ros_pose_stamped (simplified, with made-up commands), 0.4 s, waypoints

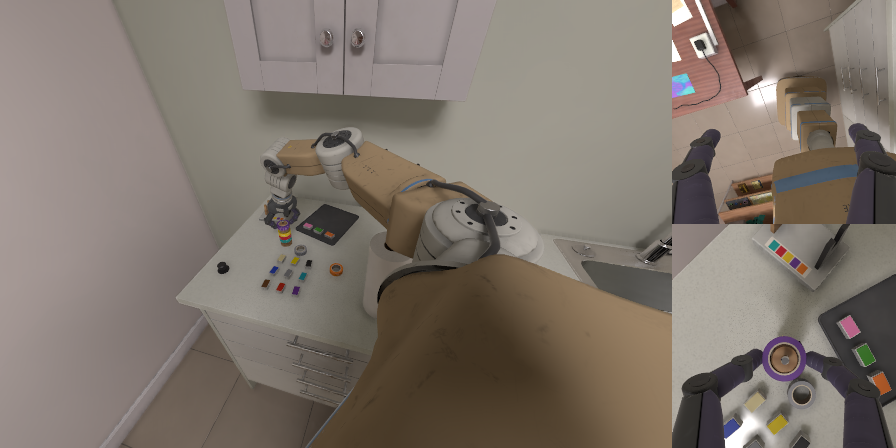R 539 -554 96, 30 -20 -93, -55 -84 0, 40, tips 0 -28 146, 0 28 146. L 304 166 456, 0 0 -100, 0 -100 0, 126, tips 0 75 146, 0 -74 147. Base. Head -61 38. Camera 58 -77 611, 38 -68 -62, -87 -49 0
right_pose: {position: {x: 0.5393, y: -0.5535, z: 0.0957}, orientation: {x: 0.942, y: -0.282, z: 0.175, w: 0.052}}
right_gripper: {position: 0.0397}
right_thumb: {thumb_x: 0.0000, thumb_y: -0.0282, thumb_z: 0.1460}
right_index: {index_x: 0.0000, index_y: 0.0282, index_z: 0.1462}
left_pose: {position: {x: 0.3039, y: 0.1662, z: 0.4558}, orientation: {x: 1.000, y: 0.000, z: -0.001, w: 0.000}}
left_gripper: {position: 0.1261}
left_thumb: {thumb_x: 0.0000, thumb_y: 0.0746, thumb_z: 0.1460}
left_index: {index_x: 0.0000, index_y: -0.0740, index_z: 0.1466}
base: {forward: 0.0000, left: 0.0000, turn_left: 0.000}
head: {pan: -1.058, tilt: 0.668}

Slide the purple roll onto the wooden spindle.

right_pose: {position: {x: 0.5397, y: -0.5535, z: 0.0798}, orientation: {x: 0.942, y: -0.282, z: 0.174, w: 0.052}}
right_gripper: {position: 0.0396}
right_thumb: {thumb_x: 0.0000, thumb_y: -0.0300, thumb_z: 0.1460}
right_index: {index_x: 0.0000, index_y: 0.0289, index_z: 0.1463}
left_pose: {position: {x: 0.3038, y: 0.1661, z: 0.4559}, orientation: {x: 1.000, y: 0.000, z: -0.001, w: 0.001}}
head: {pan: -1.056, tilt: 0.668}
